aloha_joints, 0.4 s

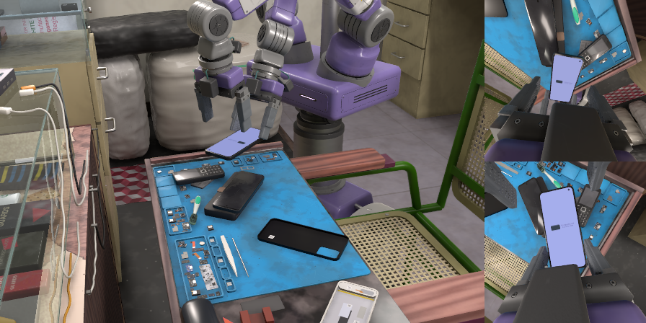R joints -67 61 -29 101 -18 14 52, 445 185 748, 48 12 -87, 25 -97 0, 72. L joints 0 46 -1 71 -17 73 22, 529 207 805, -17 -4 -98, 25 -97 0, 94. Torso joints 60. Camera 1161 1048 1239, -56 -69 -46, -77 64 -3
[0.008, 0.795, -0.022, 1.248, -0.303, 1.280, 0.375, 1.00, -1.177, 1.069, -0.513, 1.755, -0.323, 0.236, 0.913, 0.76, 0.060]

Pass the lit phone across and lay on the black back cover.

[0.028, 0.842, -0.033, 1.322, -0.313, 1.156, 0.386, 1.00, -1.183, 1.068, -0.518, 1.759, -0.323, 0.232, 0.916, 0.55, 0.060]
